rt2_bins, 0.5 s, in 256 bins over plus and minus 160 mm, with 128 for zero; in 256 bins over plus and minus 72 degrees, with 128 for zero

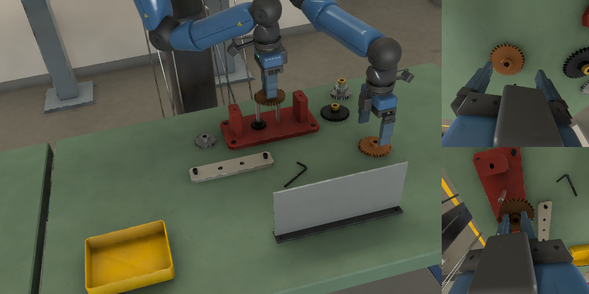R 404 -4 150, 0 1 -100, 95 -30 0, 25. L 602 189 49, 0 0 -100, -97 26 0, 94. Base. Camera 1275 -585 807, -70 34 -63, 50 86 -10

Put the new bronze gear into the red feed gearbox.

0 163 44 129 128 128 128 213 141 123 125 128 128 129 0 128 128 128
